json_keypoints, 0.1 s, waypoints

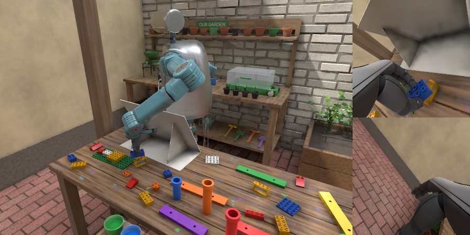R 98 -581 215, 0 0 -100, 97 -25 0, 96, tips 15 -12 123, 21 106 124, 4 106 125. L 220 466 94, 0 1 -100, -36 93 1, 25, tips 15 -26 124, 23 -66 125, 7 -66 125. Base. Camera -31 1360 654, 7 -92 -40, -100 -6 -2
{"right": {"points": [98.6, -580.2, 335.4, 42.0, -566.0, 215.5, 154.3, -595.1, 215.3], "thumb": [15.0, -12.0, 123.1], "index": [21.2, 105.7, 124.2], "middle": [4.0, 106.3, 125.3]}, "left": {"points": [219.5, 465.0, 214.1, 211.5, 486.8, 94.2, 227.7, 444.7, 93.9], "thumb": [15.5, -26.2, 123.8], "index": [23.1, -66.4, 125.4], "middle": [7.0, -66.2, 125.2]}, "base": [0.0, 0.0, 0.000]}

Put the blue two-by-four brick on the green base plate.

{"right": {"points": [97.8, -580.8, 335.4, 41.9, -565.8, 215.3, 154.2, -594.9, 215.5]}, "left": {"points": [243.9, 452.9, 214.4, 242.2, 468.8, 94.5, 246.1, 438.2, 94.4], "thumb": [19.4, -63.0, 107.9], "index": [20.8, -47.3, 119.0], "middle": [5.6, -47.3, 117.0]}, "base": [0.2, -0.4, 0.000]}
